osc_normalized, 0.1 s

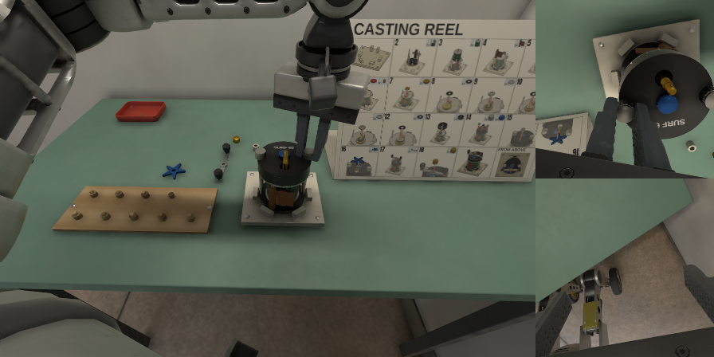R 400 -357 1075, 0 0 -100, 0 -100 0, 110. L 409 75 976, 0 0 -100, 4 100 0, 16. Base. Head 22 45. Camera 115 30 1203, 65 26 -71, 37 -93 0

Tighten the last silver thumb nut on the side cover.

[0.000, 0.000, 0.000, 0.000, 0.000, 0.000, -1.00, 0.003, -0.001, 0.000, 0.000, 0.001, -0.350, 1.00, 0.000, 0.000, 0.000, 0.000, 0.000]
